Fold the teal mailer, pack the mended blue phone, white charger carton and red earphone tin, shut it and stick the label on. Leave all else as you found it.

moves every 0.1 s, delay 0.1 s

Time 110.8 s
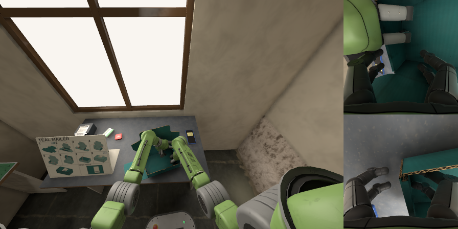C545 R515713339505600501401505485044t518470631i518530631m482530631r482470631e539631269 L497697354551585513415552490081t518549647i518452647m482452646r482550647e455632270

hold
Rm500500501
Rm500500501
hold
R499500500500499500500t500504500i500497500m500497500r500503500 L499499498500499500500t500496500i500503500m500503500r500496500
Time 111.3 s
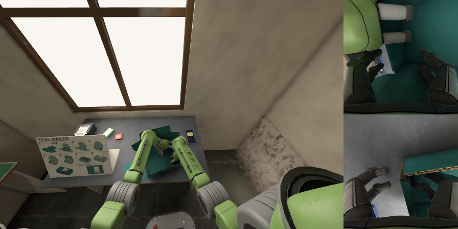C545 R515713339505600501401505485044t518470631i518530631m482530631r482470631e539631269 L497697354551585513415552490082t518549647i518451647m482451647r482550647e455632270

R497500500500496501500t500506500i500495500m500495500r500505500 L497496494499496501500t500490495i500508495m500509495r500491496
R494499501500493502500i500495500m500495500r500505500 L495492490498494502500t500488490i500511490m500512490r500488490
R493498501499491502500i500495500m500495500r500505500 L495491488498493502500t500491490i500512486m500513486r500487486
R493498501499491502500t500502500i500495500m500495500r500505500 L494491489498492502500t500490489i500510488m500510489r500489488
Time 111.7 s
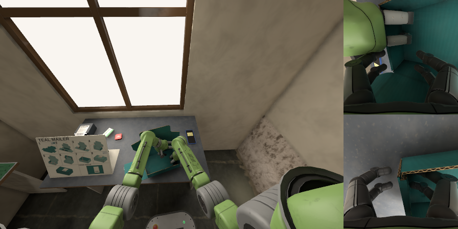C545 R513713340503600500403503474032t518476631i518524631m482524631r482476631e539631270 L495694350548587515416550481054t518536637i518465635m482466635r482534635e455633265

R494499502500491502500i500495500m500495500r500505500 L493492488498492503500t500493497i500503501m500503501r500497501
R495500502500493502500t500502500i500495500m500495500r500505500 L492491488498493503500t500492499i500510500m500510500r500490501
R497500501499496501500t500503500i500495500m500495500r500505500 L489491486497495504500t500504503i500503497m500502498r500498498
Rt500504500i500495500m500495500r500505500 L486491484497497505500t500504498i500501494m500500495r500500495
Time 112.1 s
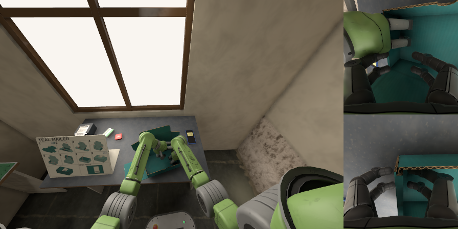C545 R511713340500600502406501465023t518479631i518518631m482518631r482482631e539632270 L491690345541590517415544470044t518531635i518471633m482473633r482527633e454633259

Rt500504500i500495500m500495500r500505500 L483492483497499505500t500501496m500497497r500503497
Rt500504500i500495500m500495500r500505500 L481491487497500506500i500499499r500502499
R500500499t500504500i500495500m500495500r500505500 L481492488496501506500
R501500499500501500500t500504500i500495500m500495500r500505500 L483493489497501506500t500499499
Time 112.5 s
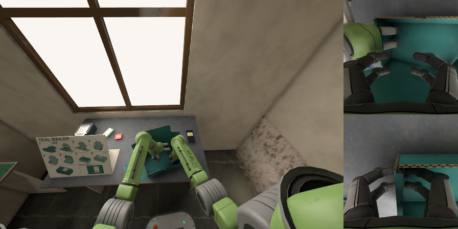C545 R511713341501600500406501466014t518483631i518513631m482513631r482487631e538631271 L484687340534593514413537468045t518530631i518470631m482470631r482530631e453632255

R505500499500504500500t500504500i500495500m500495500r500500499 L489496493498504505500
R509500499500507500500t500504500i500500499m500499500r500499500 L494498498498508504500
R511500498500509500500t500505500i500501500 L497499500499509503500
R511500498500509500500t500502498i500495498m500494497r500505498 L497499501499509503500
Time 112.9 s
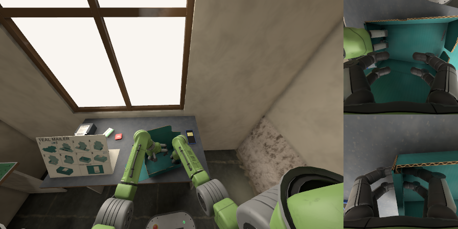C545 R514713341500600500403500476007t518488631i518512631m482513632r482487631e539631270 L480686339529595508408531477044t518530631i518470631m482470631r482530631e453630257

R511500499500509500500t500507494i500486492m500484490r500513492 L497499500499509503500
R510500499500508500500t500511491i500479486m500477484r500520487 L492498500499508503500
R506500499500505500500t500513491i500480486m500478485r500520487 L473499498499505504500
L454499497499501505500
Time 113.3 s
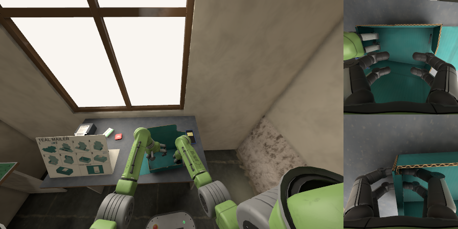C545 R517713340500600500401500485004t518488630i518509630m482509630r482489629e540631269 L474686339526597504405526485044t518530631i518470631m482470631r482530631e452629259

R500501499m500479485 L445501496499500505500
L444503496500500505500
R500502499e499499502 L446510495499500506500e489507500
R500503499500500500500e500503500 L448517495499500507500e494505502
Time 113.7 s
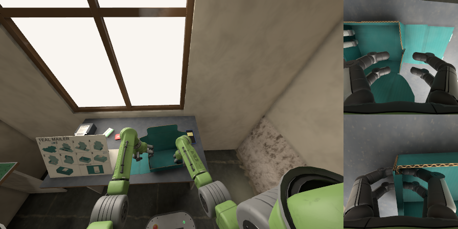C545 R518713341500600500401500485004t518489630i518509630m482509630r482489629e541631270 L451688337519598503403519485044t518530631i518470631m482470631r482530631e447630259

R500504499 L450523495499500508500
L453526496499500508500
R500505499 L461533497500500506500
R500506499 L471539497500499504500
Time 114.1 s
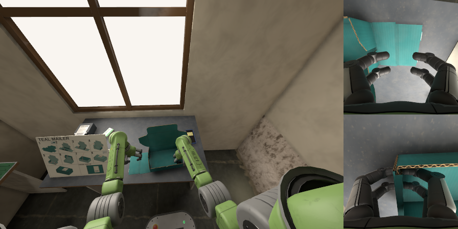C545 R518713341500600500401500485004t518489629i518509629m482509630r482489629e541631270 L429701336510599501402510485044t518530631i518470631m482470631r482530631e443632261

R500507499 L483544498
L491541499
L497526500
hold
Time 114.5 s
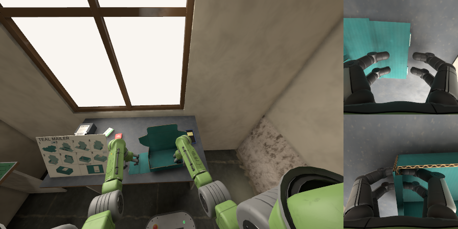C545 R518713341500600500401500485004t518489629i518509629m482509630r482489629e541631270 L426714335509600501402509484044t518530631i518470631m482470631r482530631e442636263

hold
L501500500
hold
hold
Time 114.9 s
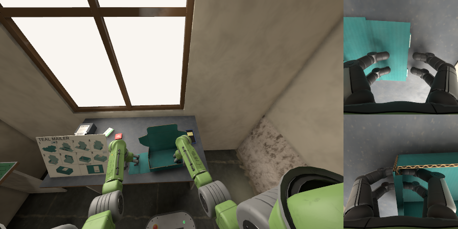C545 R518713342500600500401500485004t518489629i518509629m482509630r482489629e541631271 L426715335508600501402508484044t518530631i518470631m482470631r482530631e442636263

L501500501
L501500502
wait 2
L500501500
L501505497500500498500
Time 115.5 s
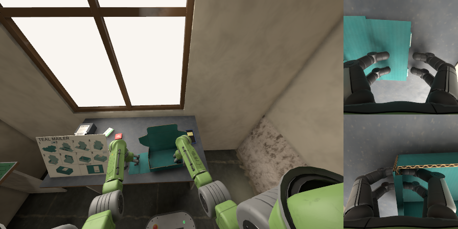C545 R518713342500600500401500485004t518489629i518509629m482509630r482489629e541631270 L426715336508600501402508484044t518530631i518470631m482470631r482530631e442636263

L502510495501499497500
L502508496
R500507499 L503506497
L505506498
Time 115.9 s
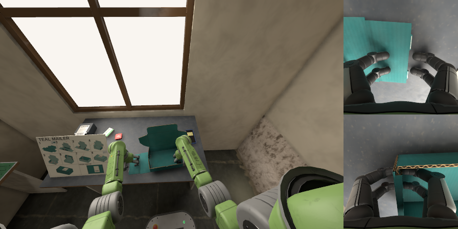C545 R518713342500600501401500485004t518489629i518509629m482509630r482489629e541631271 L426716335510599503402510484044t518530629i518470631m482470631r482529630e442636262

L507506499499499498500t500500502r500501501
L509505499t500500502
L510505499
Lr500501502
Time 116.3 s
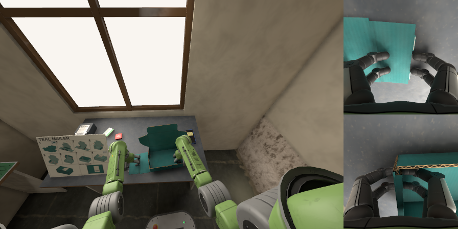C545 R518713342500600501401500485004t518488629i518509629m482509630r482489629e541631271 L428716335510599502402511483045t518531630i518470631m482470631r482531630e442636262

Lt500499502
L504506499
Lt500500502i500501500m500501500r500499501
L504505499500500496500t500497500i500505498m500505498r500495499
L505505499501500494500t500496500i500506498m500506498r500494499
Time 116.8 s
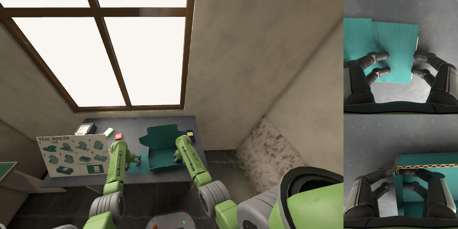C545 R518713342500600501401500485004t518488629i518509629m482509630r482489629e541631271 L429716335511599502402511483046t518532630i518471631m482471631r482532630e442636262

L505504499501500493500
L505503499501500493500t500496500r500494499
L506503500501500492500
L506503500501500492500t500497500i500499500r500495499
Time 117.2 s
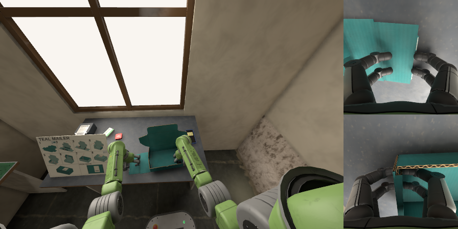C545 R518713342500600501401500485004t518488629i518509629m482509630r482488629e541631271 L429715335518598504403519484040t518532630i518476629m482476629r482531630e441636262

L506503499501500493500t500498501m500498501r500496500
L506502499500500494500i500498501r500497500
L506502499500500494500i500498501m500497501
L506502499501500494500
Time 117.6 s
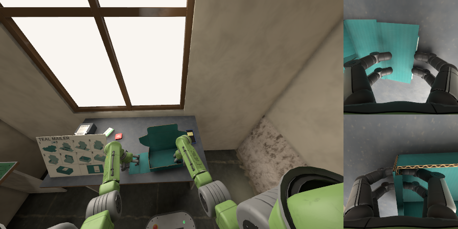C545 R518713342500600501401500485004t518488629i518509629m482509630r482488629e541631271 L430714335526596505405526484043t518534631i518475629m482474630r482533631e440635263

L505502499t500496500m500499500r500495499
L506501499500500496500i500501499m500501499r500494498
L506500499t500495499i500502499m500502499r500493498
L505499500500499497500r500492498
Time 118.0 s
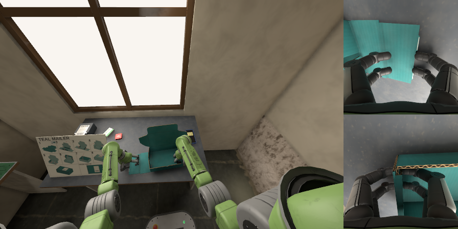C545 R518713342500600500401501485004t518488629i518509629m482509630r482488629e541631270 L430714335531595505406531485044t518535631i518474629m482474629r482534631e439635263

L505498500
L505497500501500498500
L506497500r500493498
L506497500500500498500i500499500
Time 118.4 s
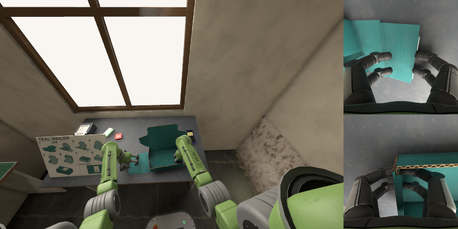C545 R518713342500600500401501485004t518488629i518509629m482509630r482488629e541631270 L430712335532594506407533484043t518535631i518475629m482475629r482534631e439635262

L507493500501500493500m500499500
L507488500502500488500t500495499
L508486500502500486500r500493499
L509487501502500485500
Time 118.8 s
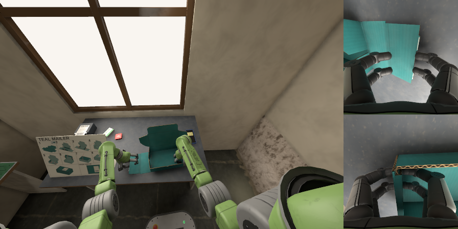C545 R519713342500600500401501485004t518488629i518508629m482509630r482488629e541631270 L431708335542590508411543485044t518535631i518475629m482474629r482534631e436634263

L511489501502500485500m500501500r500493499
L512490501502500486500
L514492500501500488500
L516494501501500491500t500496500r500494500
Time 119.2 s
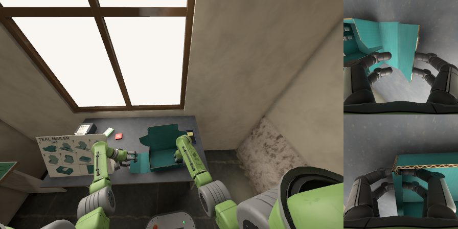C545 R519713342501600501401501485004t518488629i518508629m482509630r482488629e541631271 L433702336558581511420559487042t518532629i518474629m482475629r482532629e433632264

L516497501500501494500t500497501m500499500
L516499500i500498501m500498501r500498503
L512502500t500501503m500497501r500501503
Li500498501
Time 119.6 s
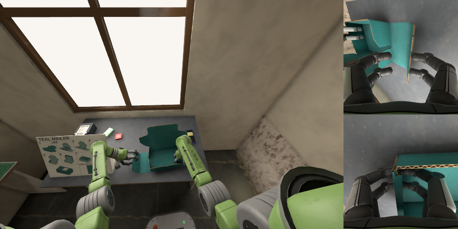C545 R518713342500600501401500485004t518488629i518508629m482509630r482488629e541631271 L437698337562578511423563487037t518526627i518473630m482473630r482525627e434631264

Li500498501
Lt500504503m500499500
L504505498500500499500m500499500r500504504
L500500497499499502500
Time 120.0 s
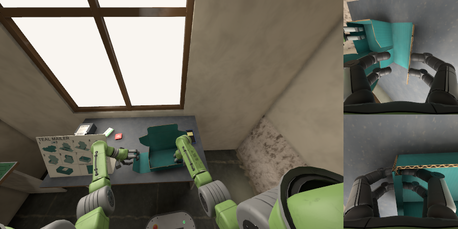C545 R518713342500600501401500485004t518488629i518508629m482509630r482488629e541631271 L437698337562578511423563488038t518526627i518472631m482472630r482525627e434631264

L493497496498499505500
L487504497498500508500i500499500m500499500
L482514497498500512500t500501501m500498501r500501501
L483523497498500514500i500499500r500501500
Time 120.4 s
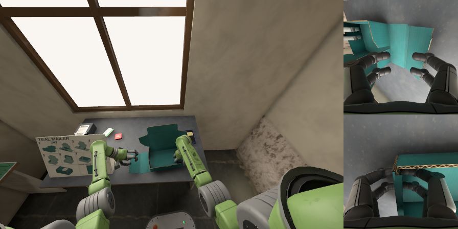C545 R518713342500600501401500485004t518488629i518508629m482509630r482488629e541631270 L432699335554583510418555486043t518530630i518471631m482471630r482529631e434632263

L488527498498500515500i500499500
L496527499498500513500
L504523501499500509500
L512513502
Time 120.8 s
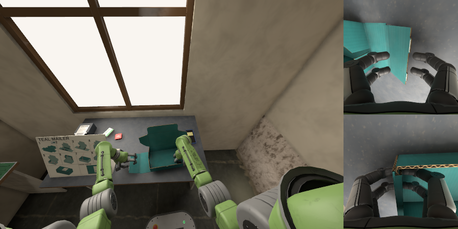C545 R518713342500600501401500485004t518488629i518508629m482509630r482488629e541631270 L428711334538592506409538484044t518530631i518470631m482470631r482530631e437635263

L517503503501500500500
L518494502501500493500
L517488503502500487500
L515485503503499484500
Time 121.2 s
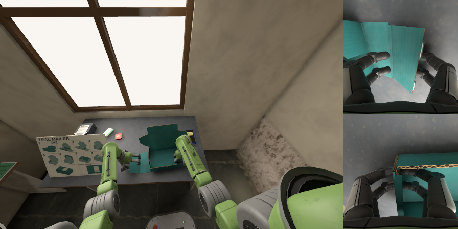C545 R518713342500600501401500485004t518488629i518508629m482509630r482488629e540631270 L435711335542590507411543485044t518530631i518470631m482470631r482530631e437635263

L514484502503500484500
L515487502502500489500
L518488503501500495500
L522482503500500501500
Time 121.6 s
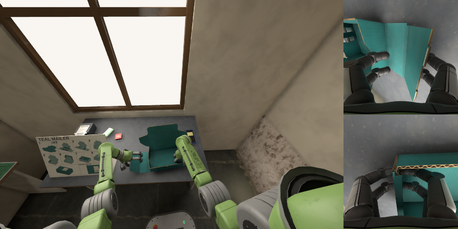C545 R518713342500600500401500485004t518488629i518508629m482509630r482488629e541631270 L442705337558581511420559486045t518531631i518470631m482470631r482531631e438634262

L525475504499500506500t500499500
L531473505498500509500
L536476506498500509500
L540482506498500507500t500497500r500499500
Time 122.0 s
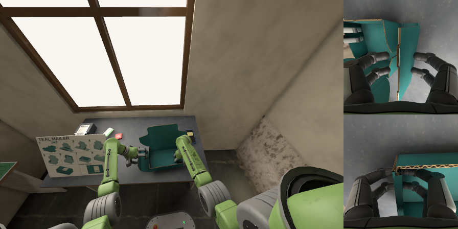C545 R518713342500600501401500485004t518488629i518508629m482509630r482488629e541631271 L453694339549587509415550485045t518531630i518470631m482470631r482530630e444631259

L542487507499500506500
L545487508
L544485508500500501500
L528490504
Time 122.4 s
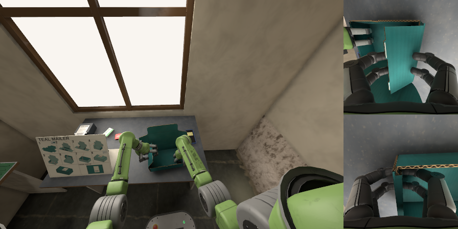C545 R518713342500600501401500485004t518488629i518508629m482509630r482488629e541631270 L473687342542590508411543484043t518529630i518470631m482470631r482530630e449629260

L507496501
L480498497500500497500
L459498493501500494500
L449500490501500493500t500501500
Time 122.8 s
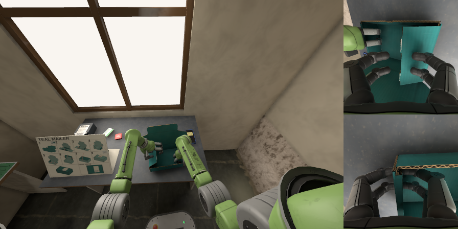C545 R518713342500600501401500485004t518488629i518508629m482509630r482488629e540631270 L467685341545589509413546485042t518528630i518470631m482470631r482530630e447629259

L448502488501500492500
L449501486501500492500t500501501
L452499482501501493500t500501500
L453500480
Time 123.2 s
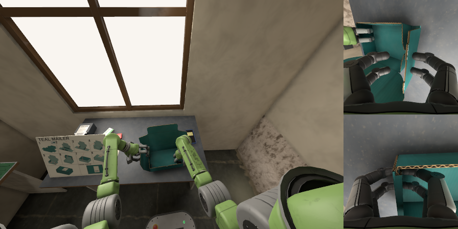C545 R518713342500600500401500485004t518488629i518508629m482509630r482488629e541631270 L446685335556582510419557486044t518530631i518470631m482470631r482530630e440629257

L457503480
L474503487
L491501495
hold
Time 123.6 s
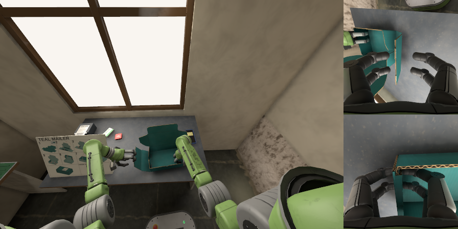C545 R518713342500600501401500485004t518488629i518508629m482509630r482488629e541631271 L434686329556582510419557486044t518530630i518470631m482470631r482530630e437628256

hold
L491506494499500503500
L483514489499500504500
L491522492500500500500
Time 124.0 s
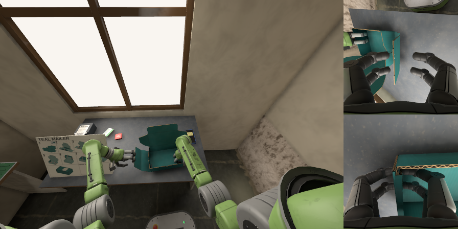C545 R518713342500600501401500485004t518488629i518508629m482509630r482488629e540631270 L431688327554584509418555486044t518530630i518470631m482470631r482530630e436629256

L508527499501500495500
L527525504502499490500
L540520507503499486500
L542516507503500485500
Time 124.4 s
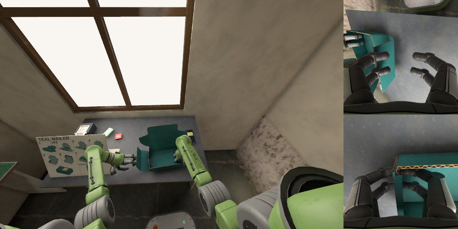C545 R518713342500600501401500485004t518488629i518508629m482509630r482488629e541631271 L437698327563577511424564487045t518530630i518470631m482470631r482530630e437633256

L538510507503500487500
L534503506502499491500
L532497505
L529493504500500502500
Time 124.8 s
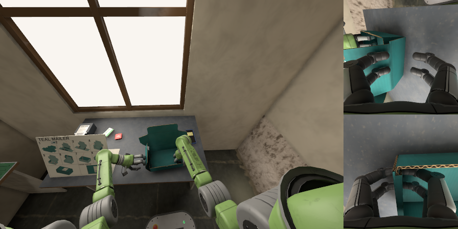C545 R518713342500600501401500485004t518488629i518508629m482509630r482488629e541631270 L455701331574566513435576489044t518530630i518470631m482470631r482530630e440635256

L527491504499500507500
L524494503498500512500m500499500
L522499502497500517500i500497502
L516504502495500524500i500497502m500497501
